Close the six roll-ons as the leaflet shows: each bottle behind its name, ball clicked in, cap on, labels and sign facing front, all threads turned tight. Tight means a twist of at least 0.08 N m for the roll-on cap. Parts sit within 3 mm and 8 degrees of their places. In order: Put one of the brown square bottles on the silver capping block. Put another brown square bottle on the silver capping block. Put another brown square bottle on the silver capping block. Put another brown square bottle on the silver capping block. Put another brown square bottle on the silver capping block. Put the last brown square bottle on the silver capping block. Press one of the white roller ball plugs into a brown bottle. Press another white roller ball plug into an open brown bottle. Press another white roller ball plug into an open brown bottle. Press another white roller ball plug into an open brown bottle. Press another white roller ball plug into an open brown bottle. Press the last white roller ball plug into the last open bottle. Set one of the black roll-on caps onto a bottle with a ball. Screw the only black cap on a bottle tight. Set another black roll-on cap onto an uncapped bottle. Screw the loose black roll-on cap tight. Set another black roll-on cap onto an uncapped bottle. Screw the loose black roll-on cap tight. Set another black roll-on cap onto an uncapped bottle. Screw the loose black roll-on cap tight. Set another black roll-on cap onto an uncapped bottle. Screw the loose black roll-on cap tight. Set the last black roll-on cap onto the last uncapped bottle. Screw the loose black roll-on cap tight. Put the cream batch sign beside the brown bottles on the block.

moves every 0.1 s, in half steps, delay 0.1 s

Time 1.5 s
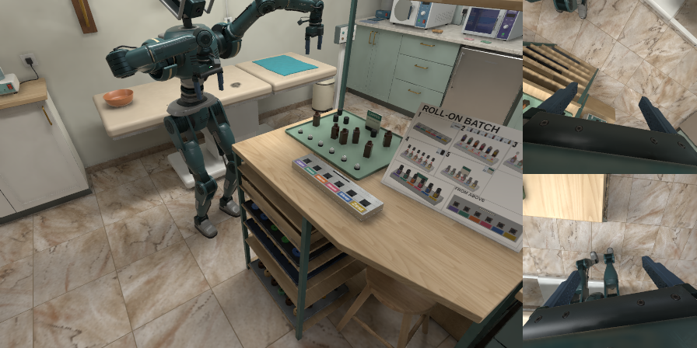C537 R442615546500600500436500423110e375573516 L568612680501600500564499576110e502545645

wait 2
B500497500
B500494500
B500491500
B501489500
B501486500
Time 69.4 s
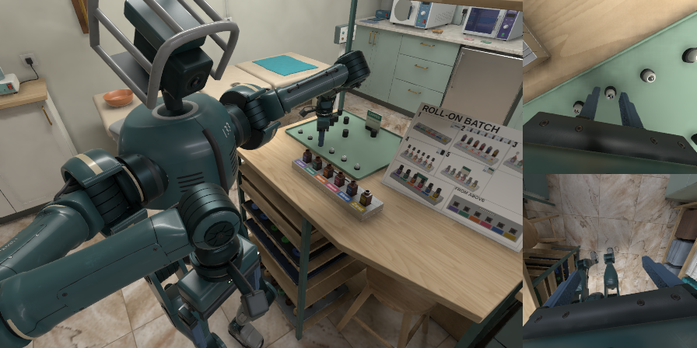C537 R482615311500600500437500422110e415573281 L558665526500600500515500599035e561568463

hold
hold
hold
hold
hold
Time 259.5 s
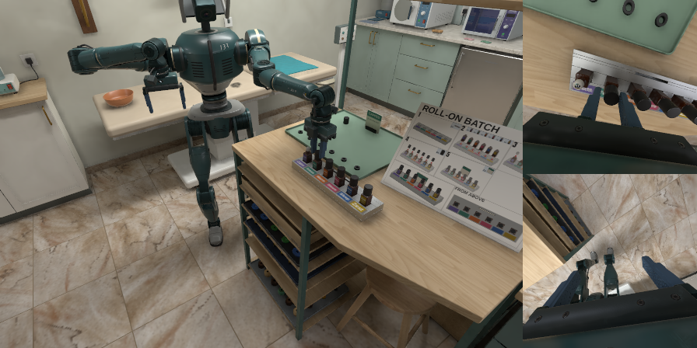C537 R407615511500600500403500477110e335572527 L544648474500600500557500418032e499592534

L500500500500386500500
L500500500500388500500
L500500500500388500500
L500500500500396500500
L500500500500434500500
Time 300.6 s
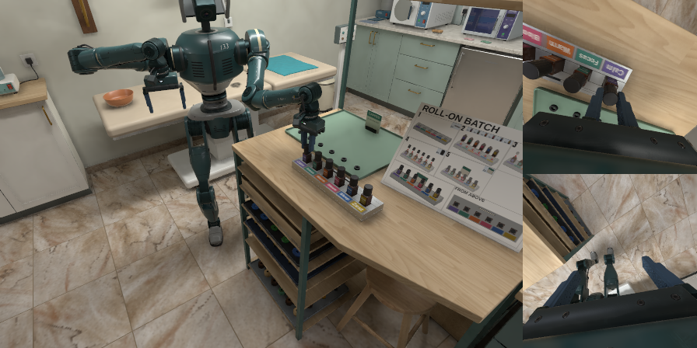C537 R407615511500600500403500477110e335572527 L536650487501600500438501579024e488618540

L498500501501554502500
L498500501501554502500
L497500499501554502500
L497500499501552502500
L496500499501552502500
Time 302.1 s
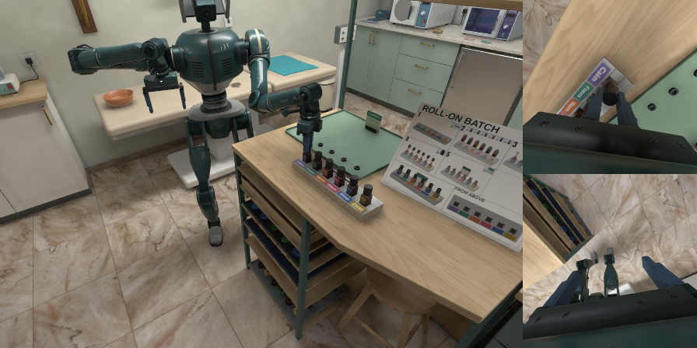C537 R407615511500600500403500477110e335572527 L536650487501600500549500587024e494624542

hold
L498500501501498502500
hold
hold
L500500500500494500500
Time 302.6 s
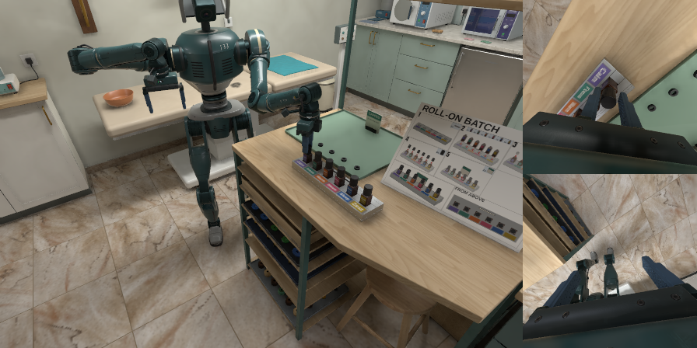C537 R407615511500600500403500477110e335572527 L536650487500600500548500588032e493624542

L500500500500458500500
L500500500500418500500
L500500500500398500500
L501500502498396501500
L500500500498396501500
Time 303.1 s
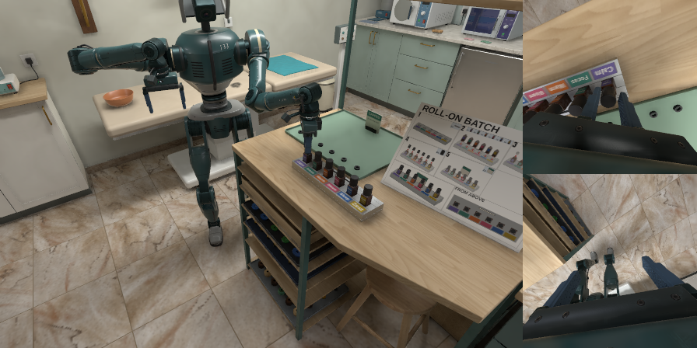C537 R407615511500600500403500477110e335572527 L536650487500600500491500600032e491621541

L502500499500396500500
L500500500500396500500
L500500500498396501500e491490497
L500500500498398501500
L500498500500404500500
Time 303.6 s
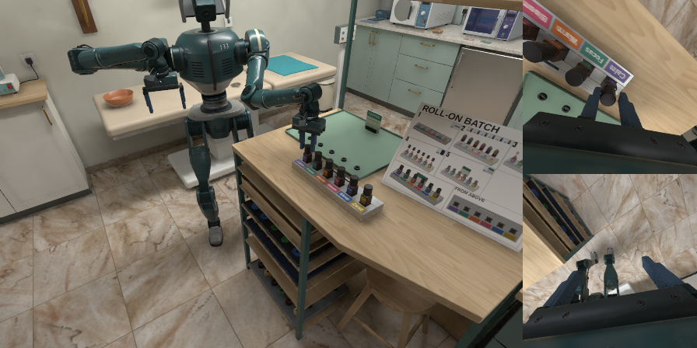C537 R407615511500600500403500477110e335572527 L536650487500600500413500550032e487617539

L500500500500438500500
hold
hold
hold
L500500500500522500468
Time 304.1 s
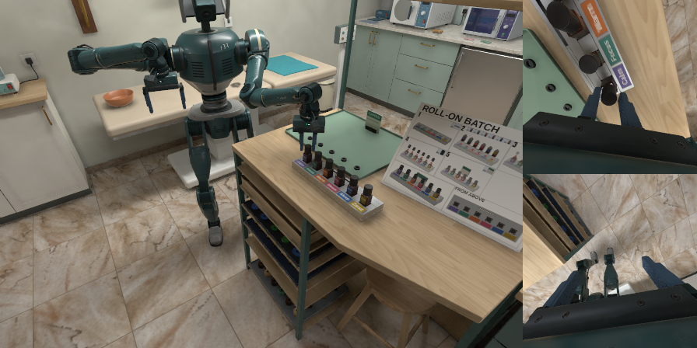C537 R407615511500600500403500477110e335572527 L536650487500600500401500515032e486615539

L500500500500542500500
L500500500500552500500
L500500500500552500500
L500500500502552499500
L500500500502552499500
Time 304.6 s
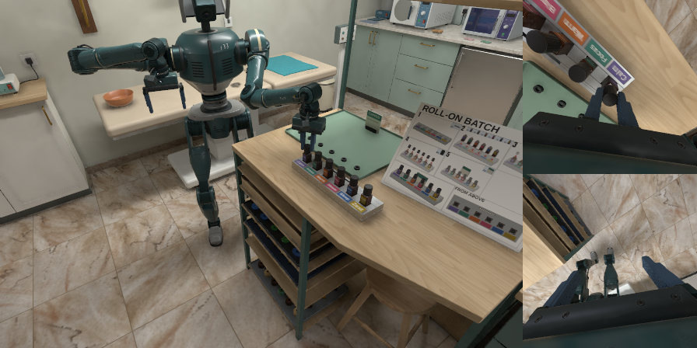C537 R407615511500600500403500477110e335572527 L536650487500600500415500552025e487616539

L500500500500552500500
L498500501500550500500
L498500501500550500500
L498500501500552500500e509512503
L498500501501552502500
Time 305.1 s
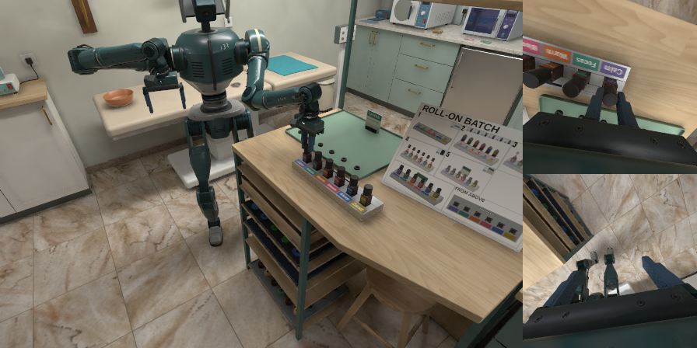C537 R407615511500600500403500477110e335572527 L536650487501600500448501585024e488618540

L498500501503552501500
L498500501503552501500
L498500501500552500500
L498500501501552502500
L498500501501552502500
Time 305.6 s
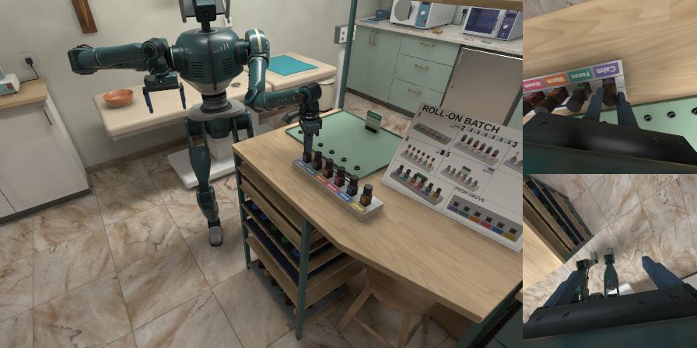C537 R407615511500600500403500477110e335572527 L536650487501600500493500600024e490621541

L498500501503552501500
L498500501502552499500
L498500501501550502500
L498500501501548502500
L498500501501530502500
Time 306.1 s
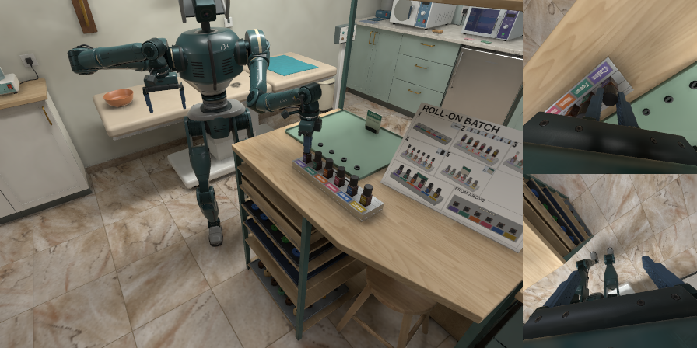C537 R407615511500600500403500477110e335572527 L536651487501600500540500592024e492623541

hold
L498500501501502502500
hold
hold
L498500501500498500510
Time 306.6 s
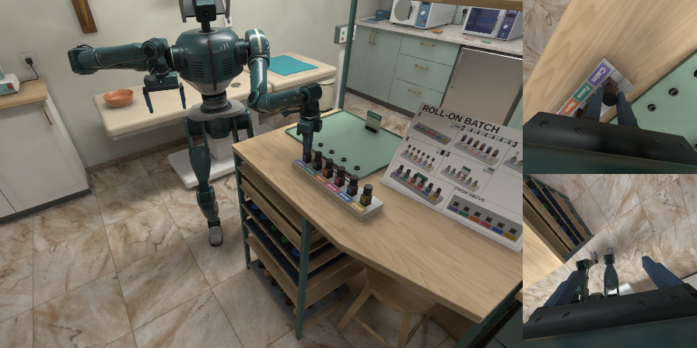C537 R407615511500600500403500477110e335572527 L536651487500600500548500587024e493623542

L498500501500498500508
hold
hold
L502500499500492500500
L502500499500458500500
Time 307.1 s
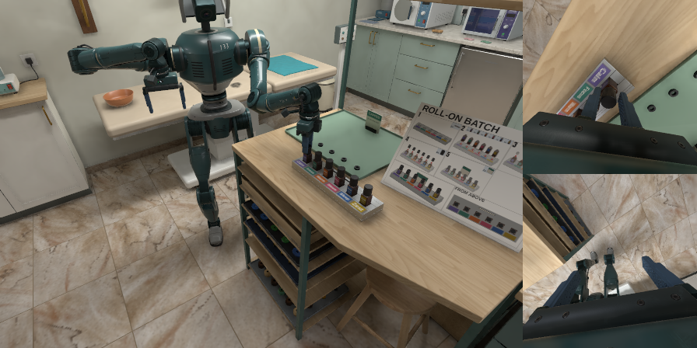C537 R407615511500600500403500477110e335572527 L536651487500600500547500588032e493623542

L500500500500420500500
L500500500501400502500e488486496
L498500501498396501500
L500500500498394501500
L500500500500396500500
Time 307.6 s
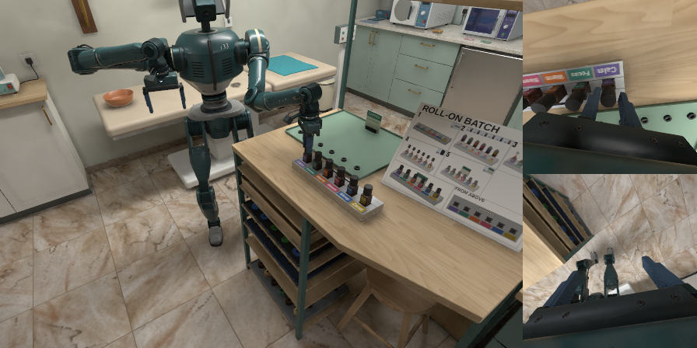C537 R407615511500600500403500477110e335572527 L536651487500600500473500596032e490620540

L500500500500396500500
L500500500498396501500
L500500500498396501500
L500498500500402500500
L501500502500438500500
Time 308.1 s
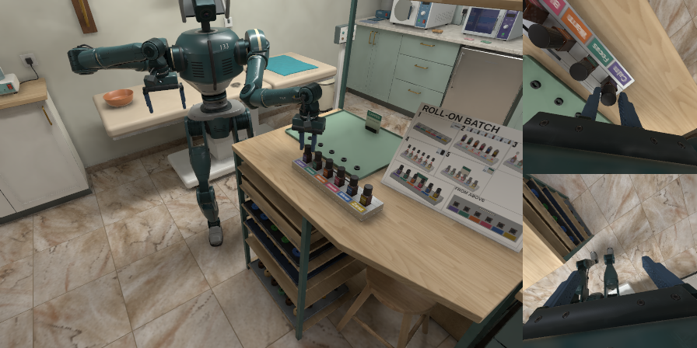C537 R407615511500600500403500477110e335572527 L536651487500600500405500533032e486616539

L500500500500478500500
hold
hold
L500500500500522500468e505510503
L500500500500544500500
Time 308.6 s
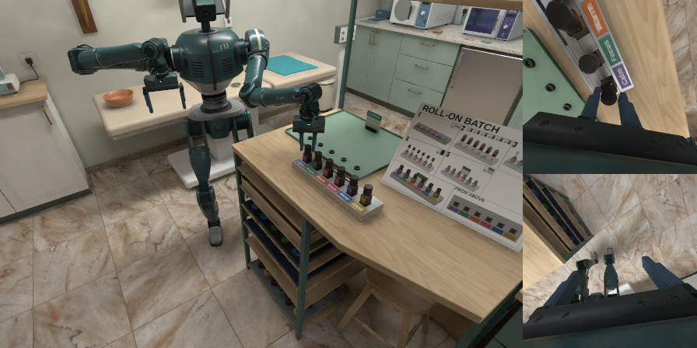C537 R407615511500600500403500477110e335572527 L536650487500600500401500516032e486615539

L500500500500552500500
L500500500500552500500
L500500500500552500500
L500500500500552500500
L500500500500552500500
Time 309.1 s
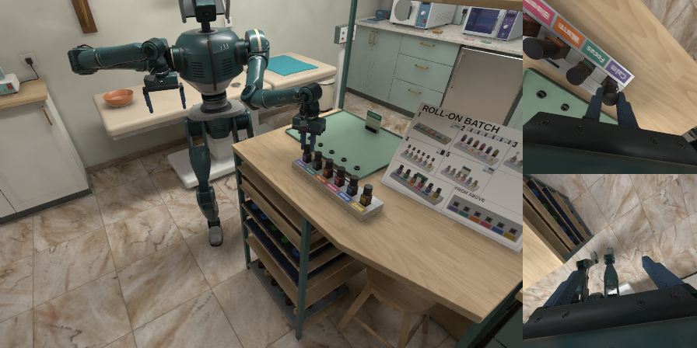C537 R407615511500600500403500477110e335572527 L536651487500600500420500560024e487617539

L498500501500550500500
L497500499500552500500
L497500499500552500500
L498500501501552502500
L498500501501550502500
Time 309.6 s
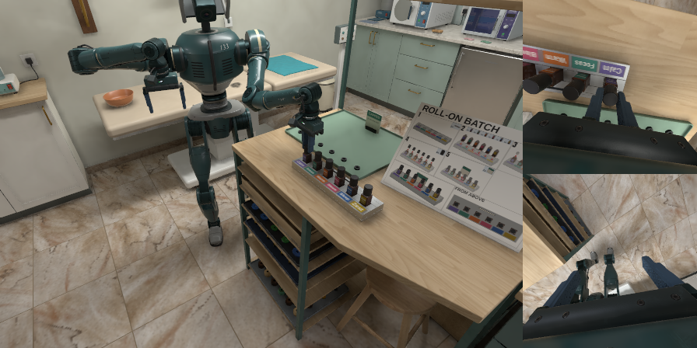C537 R407615511500600500403500477110e335572527 L537651487501600500456501590024e488619540

L500500500500500500500
hold
hold
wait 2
L500500500500500500500
L500500500500510500500
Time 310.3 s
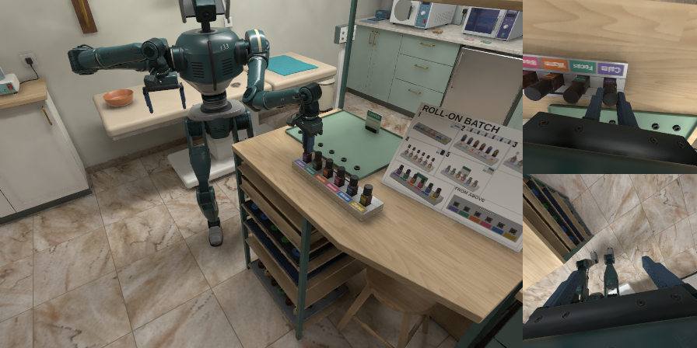C537 R407615511500600500403500477110e335572527 L537651487501600500461501592024e489619540

L500500500500522500500
L500500500500528500500
L500500500500526500500
L498500501500518500500
L498500501
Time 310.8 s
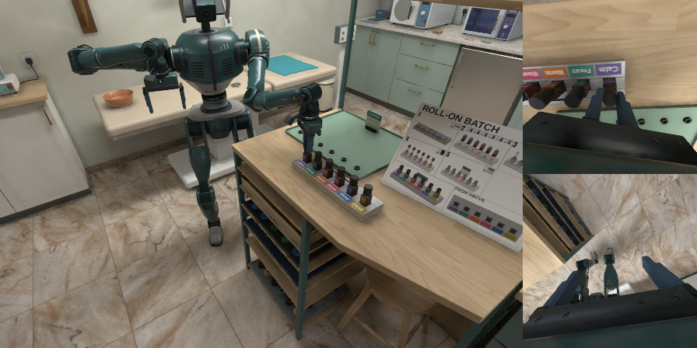C537 R407615511500600500403500477110e335572527 L537651487501600500477501597024e489620540

hold
hold
L498500501500502500510
hold
hold
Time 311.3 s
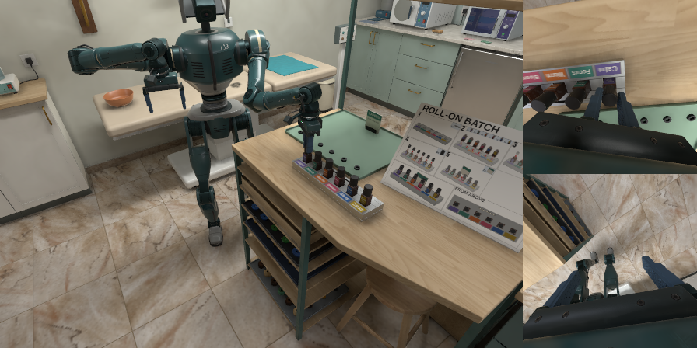C537 R407615511500600500403500477110e335572527 L537651487501600499480501598031e489620540

hold
L500492500503500501500
L500480500503500503500
L503460501501494504500
L509444503501486502500
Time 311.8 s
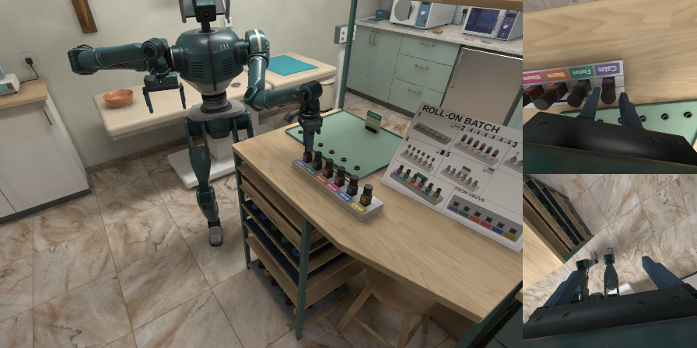C537 R407615511500600500403500477110e335572527 L536648487500600501480499598034e490619540

L530442509500474500500
L558460516500460500500
L584480524500450500500
L604494534500448500500e553468495
L614498544500448500500e551452494
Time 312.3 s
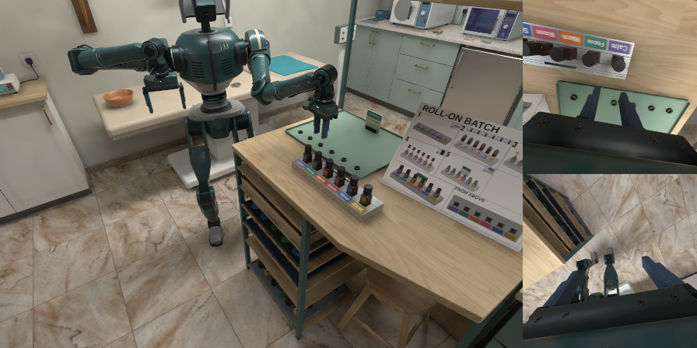C537 R407615511500600500403500477110e335572527 L551637491500600501449499586034e498611537

L617500552500448500500e553442495
L612502557500448500500e557444500
L608502563499448498500e561456505
L601500569501448497500e564478514
L601498576501448497500e573492522
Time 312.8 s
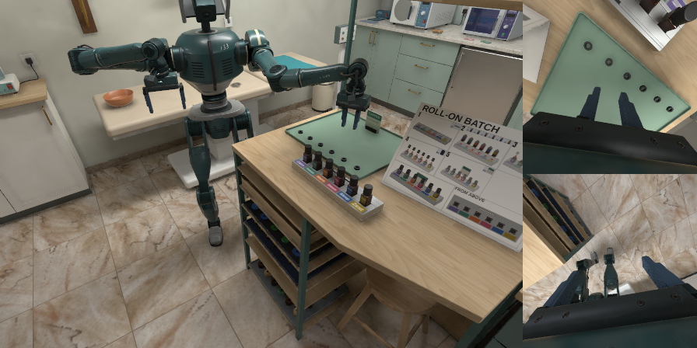C537 R407615511500600500403500477110e335573527 L580637506499600500415499553034e513598537

L599500581500448500500
L592502585500448500500
L585500590499448498500
L581498595499448498500
L573498598500448500500
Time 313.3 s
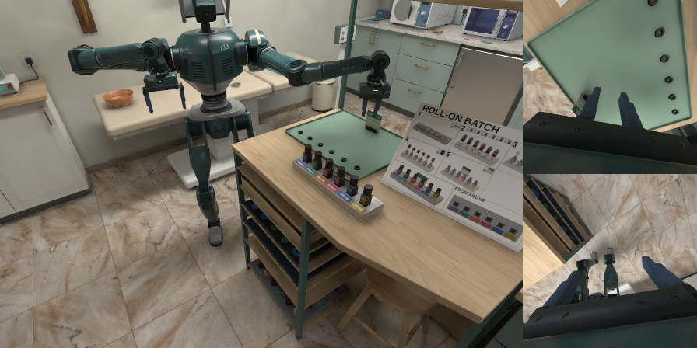C537 R407615511500600500403500477110e335573527 L605637528500600500400500507034e532596545

L567500598502448499500
L555506587502448499500
L540518569500448500500
L524524547499454498500
L512526523501466497500
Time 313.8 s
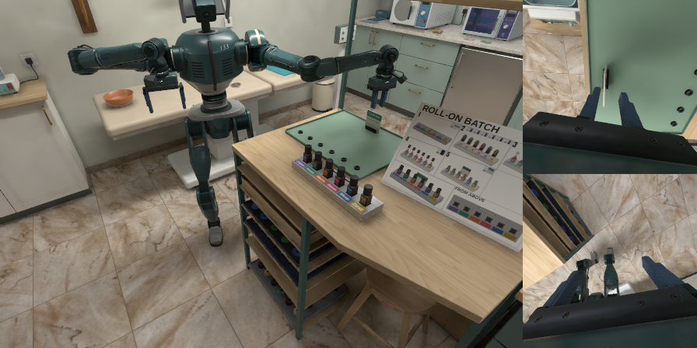C537 R407615511500600500403500477110e335573527 L620639551499600500409499460034e546596554

L504518507502480499500
L500508500500492500500
L500502500
hold
hold
L495510504500498500488
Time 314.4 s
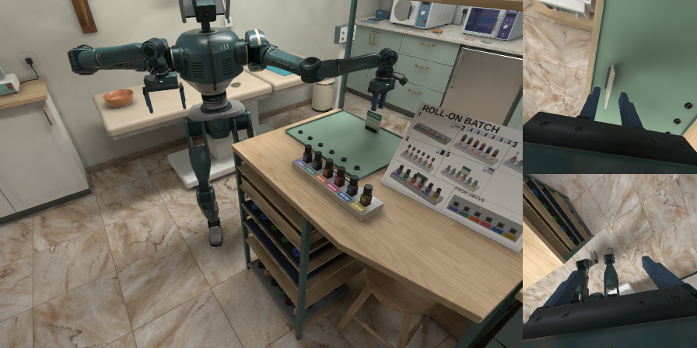C537 R407615511500600500403500477110e335573527 L620643552500600500414500448034e546597555

L492520509500496500500
L496532506
L501538502
L500532500
L500522500
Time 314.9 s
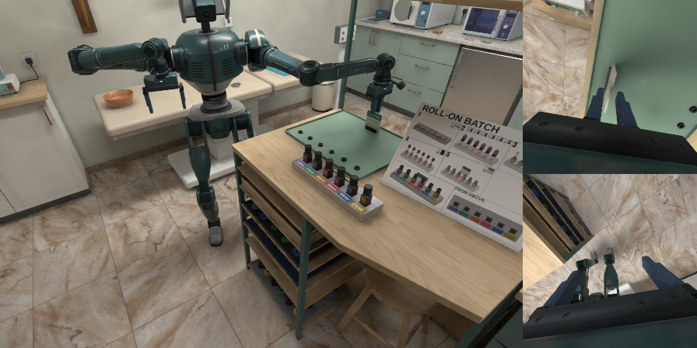C537 R407615511500600500403500477110e335573527 L620649553500600500415500447022e545601555

L499512498
L500508500
L500504500
hold
hold
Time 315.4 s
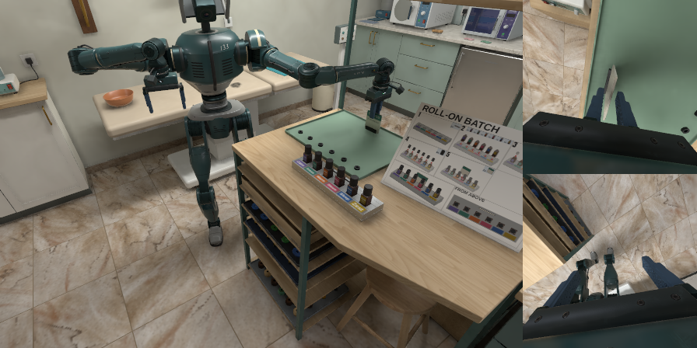C537 R407615511500600500403500477110e335573527 L620652553500600500415500447022e545603555

hold
hold
L500500500500500500478
hold
hold
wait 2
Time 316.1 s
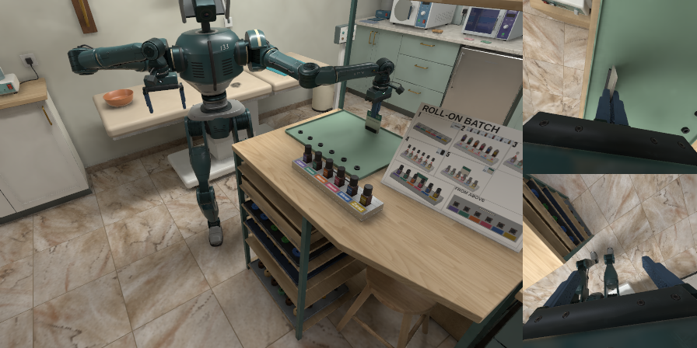C537 R407615511500600500403500477110e335573527 L620652553500600500415500447003e545603555

hold
L500492500
L500478500
L498458501
L497438499
L494438496
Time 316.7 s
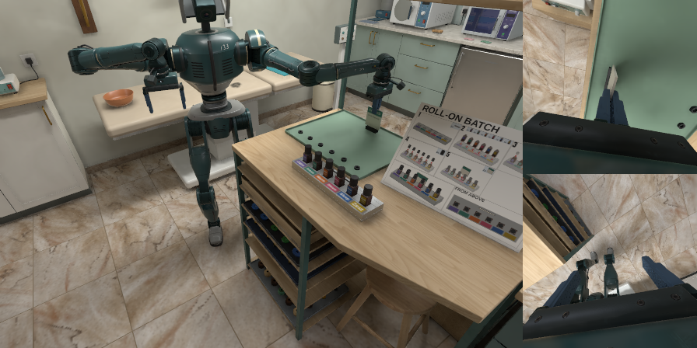C537 R407615511500600500403500477110e335573527 L619648553500600500415500447003e545600554

L489458493500502500500
L489482493
hold
hold
hold
hold
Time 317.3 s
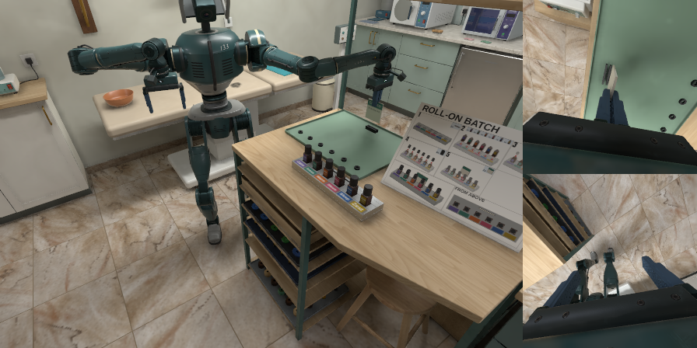C537 R407615511500600500403500477110e335573527 L618638552500600500415500448003e544596553

hold
B500498500
B501493500
B503488500
L497498499499500498500 B504484500
B504479500
B505475500
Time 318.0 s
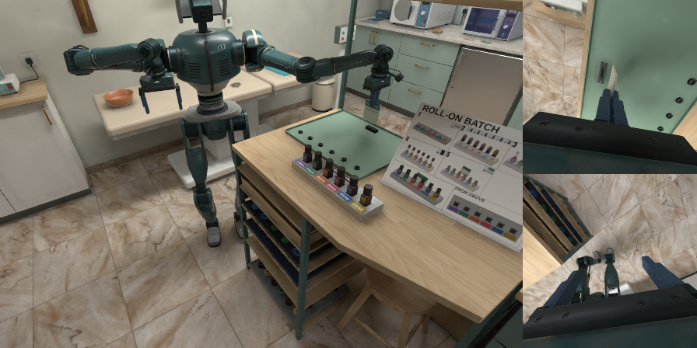C537 R403615509500600500403500477110e331573525 L614638550500600500415500448003e540596551

L498498501 B506471500
B506469500
B506466500
B507464500
B508463500
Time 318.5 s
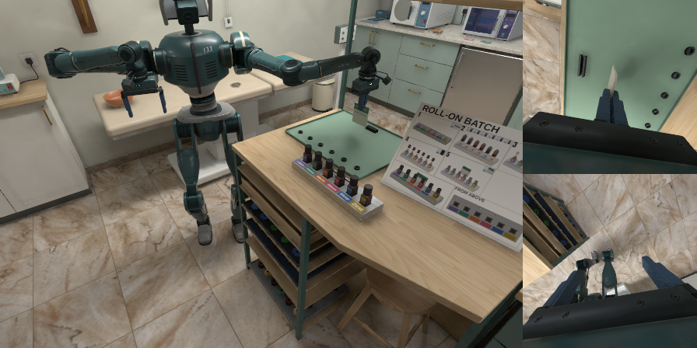C537 R388615503500600500403500477110e317573519 L599639544500600500415500448003e525596544

B508462500
B507462500
B507462500
B507464500
B507465500
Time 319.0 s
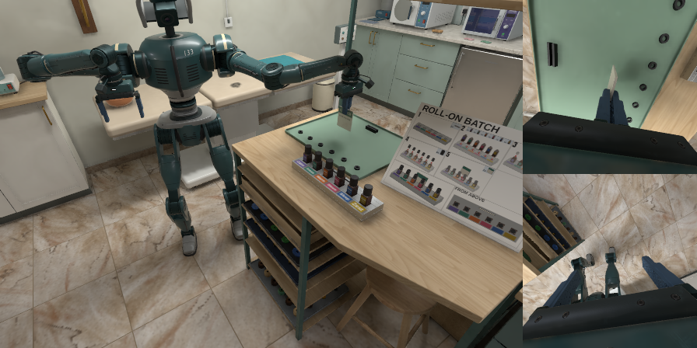C537 R370615494500600500403500477110e298573511 L580638535501600500415500448003e506596536

B507468500
B506470500
B505474500
B504478500
B504482500
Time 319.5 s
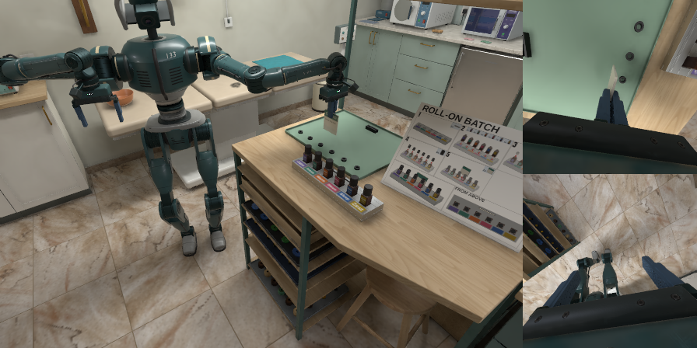C537 R354615487500600500403500477110e282573503 L565638528501600500415501448003e491596529

B503487500
B502492500
B501496500
B506498500
B516498500
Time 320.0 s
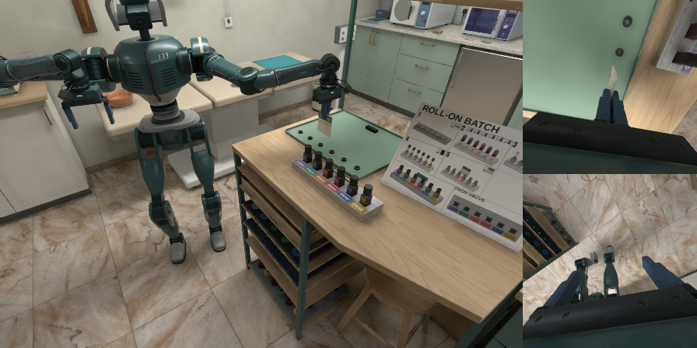C537 R348615484500600500403500477110e277573501 L559638525501600500415500448003e485596526

B530496500
B542494500
B552493501
B559492501
B563492501
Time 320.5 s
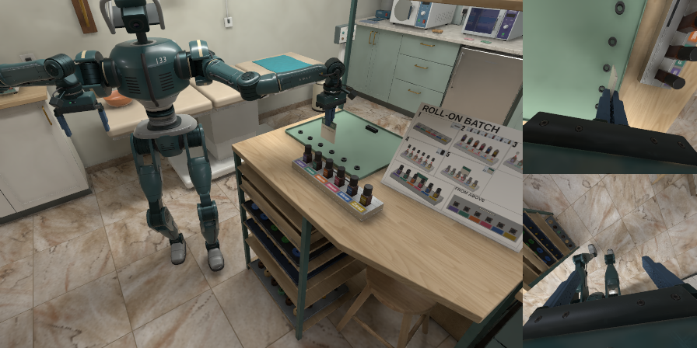C537 R350615468500600500403500477110e278573484 L561638509501600500415500448003e487596509

B563492500
B561492500
B556492500
B550493501
B540495501
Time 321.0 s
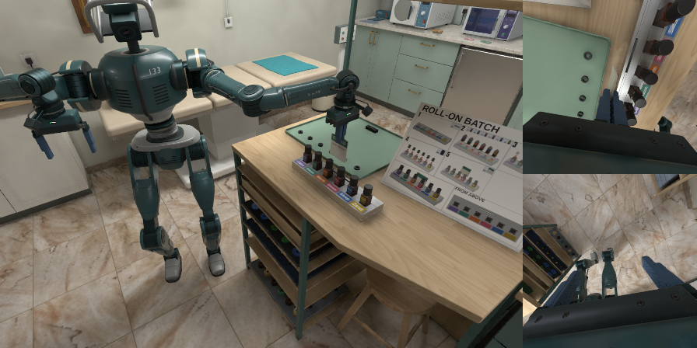C537 R353615437500600500403500477110e282573451 L564639479500600500415500447003e490596476

B527496500
B515498500
hold
hold
hold
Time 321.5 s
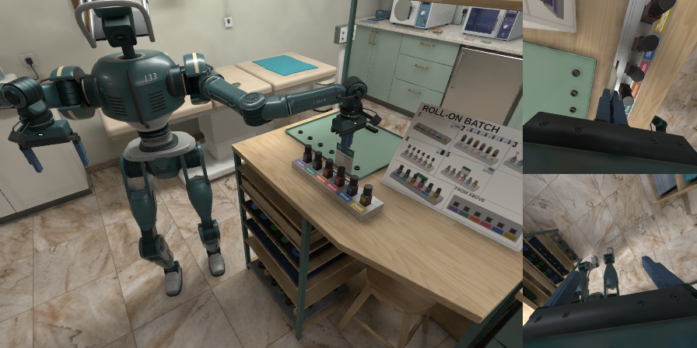C537 R355615421500600500403500476110e283573437 L566638463501600500415501447003e491596463

hold
hold
hold
hold
L493502492
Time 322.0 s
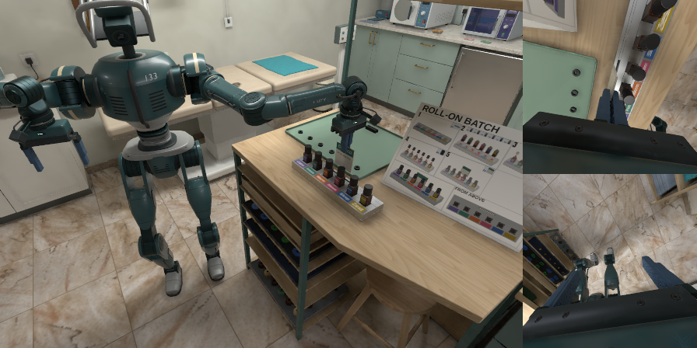C537 R355615422500600500403500476110e283573437 L566638463501600500415500447003e491596463

L488504483
L488508483501502502500
L492510488
L496510493500502500500
L499506496
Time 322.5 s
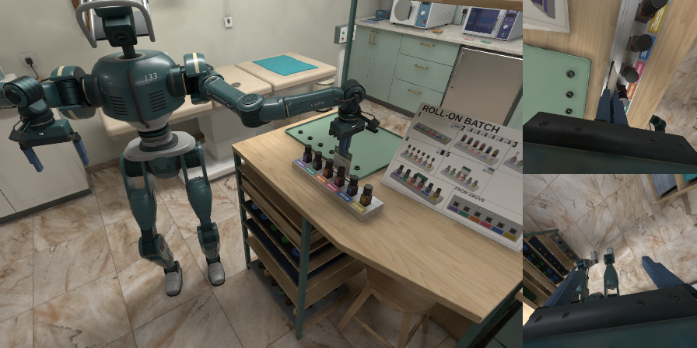C537 R355615421500600500403500476110e283573437 L563640460500600500415500448003e490597462

L500502500
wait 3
L500500500
hold
hold
L507504496505498503500
L511506490511498507500
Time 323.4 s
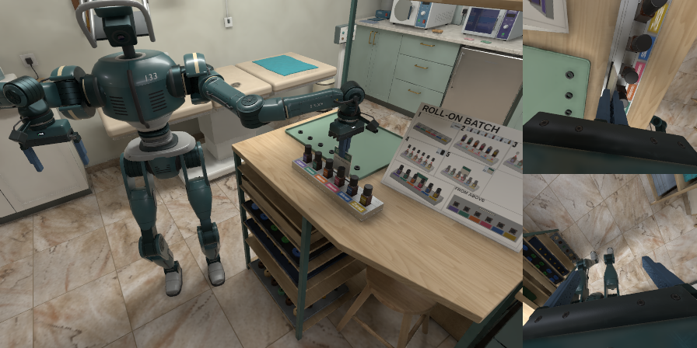C537 R355615421500600500403500476110e283573437 L563641460500600500414500448003e489597462

L510508492509498508500
L507506496506500504500
hold
L499500498
hold
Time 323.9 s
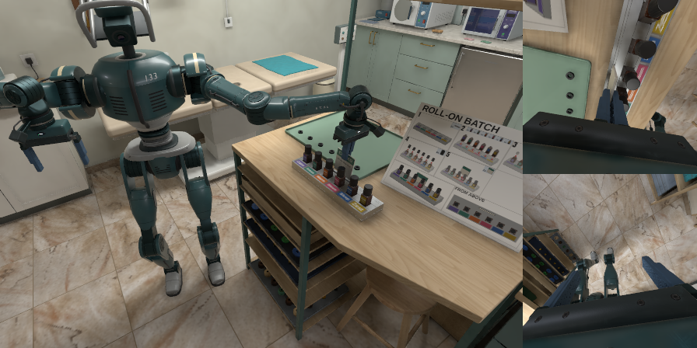C537 R355615421500600500403500476110e283573437 L565642458496600507415500448003e494596466

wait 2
L500502500
L500504500
L500506500
L500506500
L500506500
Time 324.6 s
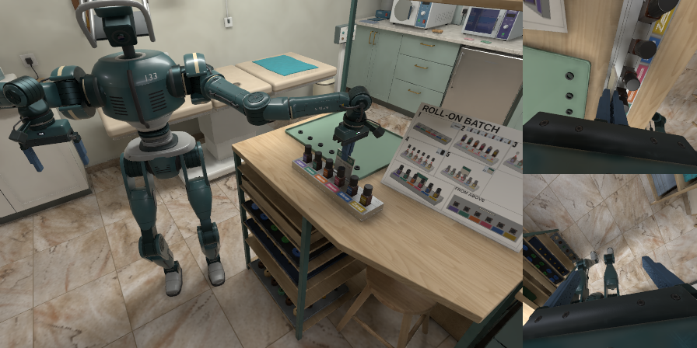C537 R355615421500600500403500476110e283573437 L565643458496600507415500448003e494597466

L501506497
L501508497
L502508499
L500500500
hold
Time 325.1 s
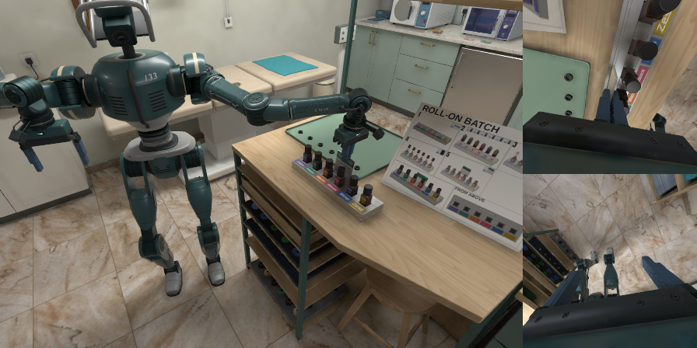C537 R355615421500600500403500476110e283573437 L565645458496600506415500448003e494597466

hold
hold
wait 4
L501498497
L501500497
L502502499
